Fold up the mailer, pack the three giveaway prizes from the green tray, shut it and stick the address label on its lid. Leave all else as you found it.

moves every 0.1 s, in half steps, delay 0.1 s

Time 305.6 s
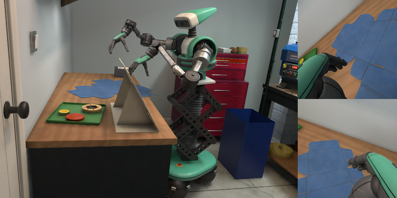C516 R452545699526583450403520484096t515488623i521606624m504606625r487607622l472604602e498529800 L490574665500600500598500520096t515512623i521394624m504394625r487393622l472396602e566568617

R493508428436522453500e500552492
R486502431429526446500e500556489
R476496438425532439500e505562490
R461494452421538431500e507566490
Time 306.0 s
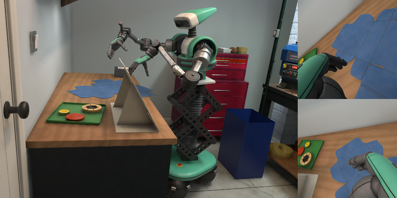C516 R450544685536542417412546485096t515488623i521606624m504606625r487607622l472604602e498540797 L490574664500600500598500520096t515512623i521394624m504394625r487393622l472396602e566568617

R443492468417542424500e512568489
R423500490414546418500e517572489
R403510513412552413500e520572490
R394520535412554413500e523570490
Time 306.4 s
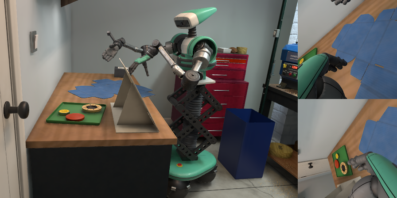C516 R434541681509471405442576472096t515488623i521606624m504606625r487607622l472604602e501554795 L490574664500600500598500520096t515512623i521394624m504394625r487393622l472396602e567568617

R393518555411554421500e523560490
R402498565415552437500e519544488
R416470569420550454500e511526485
R433444566425548468500e501508483
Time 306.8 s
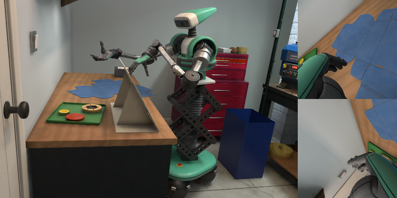C516 R410537696451428450461569439096t515488623i521606624m504606625r487607622l472604602e505564792 L490574665500600500598500520096t515512623i521394624m504394625r487393622l472396602e566568617

R448432567432550476500e495494483
R459438570439550478500e492488483
R467456574443550473500e492488480
R477478575448552469500e492488480
